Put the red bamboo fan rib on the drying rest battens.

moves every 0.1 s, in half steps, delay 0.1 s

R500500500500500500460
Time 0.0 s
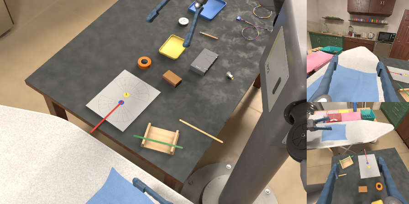C556 R516691440451573453422486561124e565692536 L486726322410507542542505590124e589669247

R487512495500500500460
R468528488501500498460
R446552478500500496500
R430572471500500494460
R418588469500500494460
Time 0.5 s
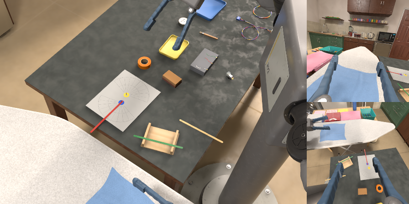C556 R509697437453574453421488560079e563696533 L486726322410507542542505590124e589669247

R414598467500500494460
R412602467500502496461
R414606467500502496500
R415608470500502496500
R417610471500500494500
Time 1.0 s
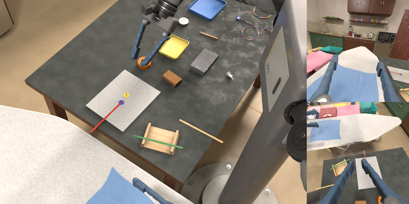C556 R492717430456576453421492561024e557706525 L486726322409507542542505590124e589669247

R419612471e480558450
R421614470502502494500e481558448
R425616472500502494500
R427616472
R430618471500500496500
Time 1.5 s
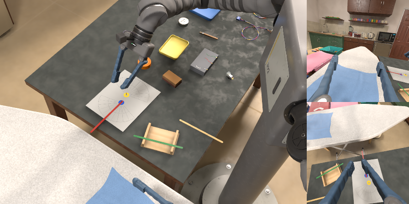C556 R476740424460579453421496561024e553717515 L486726322409507542542505590124e589669247

R432618470500500496500
R438616472500502494500
R444610472
R453600476501502496500
R462590477
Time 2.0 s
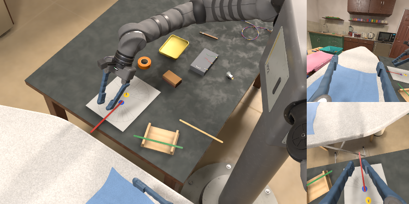C556 R464763419463580453421499561024e550725504 L486726322409507542542505590124e589669247

R471576480501500498500e495530456
R479564483
R487544489
R492524493
hold
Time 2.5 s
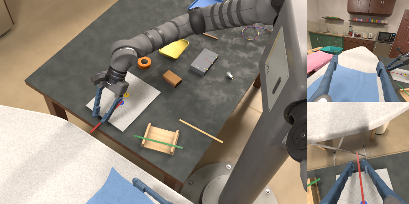C556 R460774416464581453420500561024e549729497 L486726322410507542542505590124e589669247

hold
R500502500
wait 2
R500506500
R500518500500502500500
R500528500
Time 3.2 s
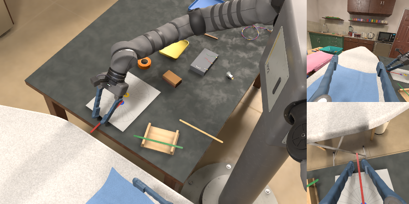C556 R460775416464581453421500561024e549730496 L486726322410507542542505590124e589669247

R502532501
R502528501
R500524500
R500518500
R500514500
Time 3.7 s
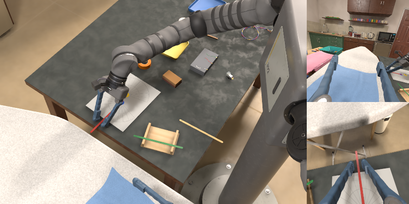C556 R460781416464581454421500561024e551732496 L486726322410507542542505590124e589669247

R500514500
R500514500501500498500
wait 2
R500514500501500498476
R500510500
R500508500
hold
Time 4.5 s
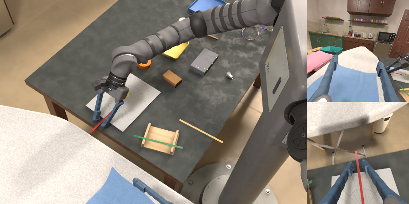C556 R460781416464581454421500561024e550732495 L486726322410507542542505590124e589669247

R500508500500500500500
hold
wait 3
R503496499
R503488499
R501476498
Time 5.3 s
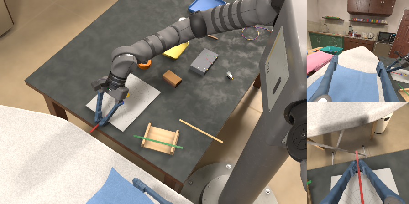C556 R460781416464581454421500561005e550732496 L486726322410507542542505590124e589669247

R500462500
R500448500
R500442500
R500454500
hold
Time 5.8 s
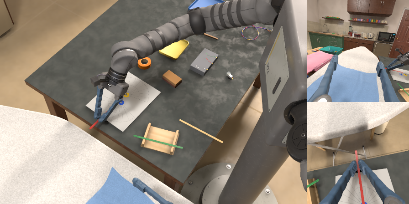C556 R460772416464581454421500561005e548728498 L486726322410507542542505590124e589669247

hold
hold
hold
R517494496500514500500
R535490492500528500500
